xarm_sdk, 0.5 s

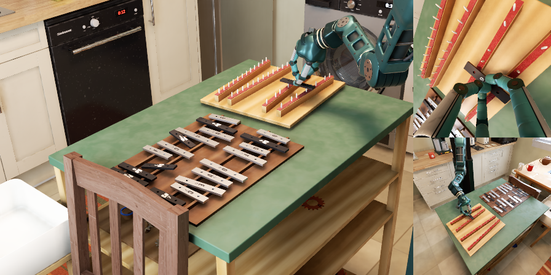R 631 -63 80, 37 19 -91, -79 -46 -41, 11, tips 0 10 142, 14 8 152, -14 8 152. Base. Camera -758 879 802, 80 -36 -48, -43 -90 -5
arm.set_servo_cartesian([631.1, -62.8, 80.0, -155.7, -1.1, -60.4])
arm.set_gripper_position(65)
arm.move_thumb(0.0, 9.8, 142.0)
arm.move_index(14.0, 8.1, 152.0)
arm.move_middle(-13.7, 7.9, 152.0)
base.move(0.0, 0.0, 0.0)

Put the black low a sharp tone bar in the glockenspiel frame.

arm.set_servo_cartesian([631.4, -63.0, 66.2, -155.7, -1.1, -60.4])
arm.set_gripper_position(0)
arm.move_thumb(0.0, 9.5, 141.9)
arm.move_index(-10.8, -5.8, 135.0)
arm.move_middle(10.4, -6.1, 135.0)
base.move(0.1, 0.0, 0.0)
